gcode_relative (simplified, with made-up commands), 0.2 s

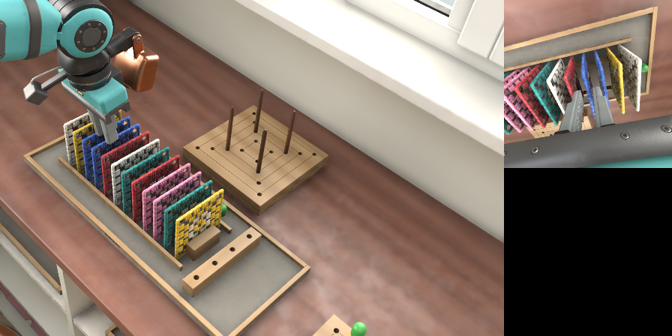R 485 -118 928, 15 -3 -99, 16 99 0, 16. Camera -34 -667 1593, 64 33 -70, 55 -83 11

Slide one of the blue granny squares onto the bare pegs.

G91 G1 X4.0 Y-0.7 Z-15.3 A0.3 B0.0 C0.0 S16.4
